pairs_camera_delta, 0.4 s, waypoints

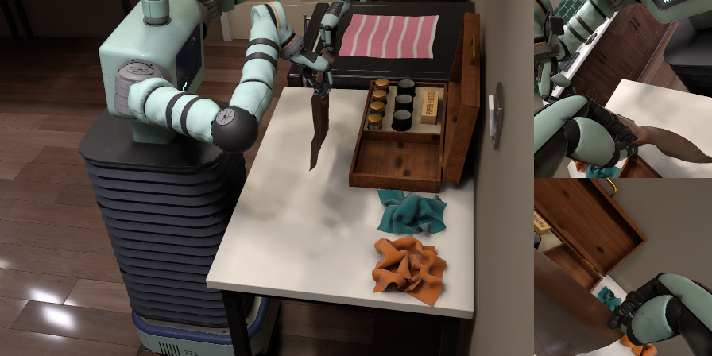R 117 -200 1510, 10 77 63, 96 10 -27, 0, tips 12 46 99, 18 36 101, 3 48 106. L 162 -332 1663, 10 78 62, 54 -57 62, 0, tips 10 -38 103, 18 -45 106, 3 -44 105. Base. Camera 1087, -10 -77 -62

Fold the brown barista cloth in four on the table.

R: position x=+0 y=+1 z=-1 rotation rx=-0.1 ry=-0.1 rz=-0.2 thumb thumb_x=+4 thumb_y=+14 thumb_z=-9 index index_x=-2 index_y=-8 index_z=-5 middle middle_x=+1 middle_y=-12 middle_z=-7 | L: position x=+0 y=-1 z=+0 rotation rx=+0.1 ry=-0.5 rz=+0.0 thumb thumb_x=+6 thumb_y=-25 thumb_z=-14 index index_x=-3 index_y=+20 index_z=-12 middle middle_x=+0 middle_y=+10 middle_z=-5 | base forward=+0 left=+0 turn_left=+0.0
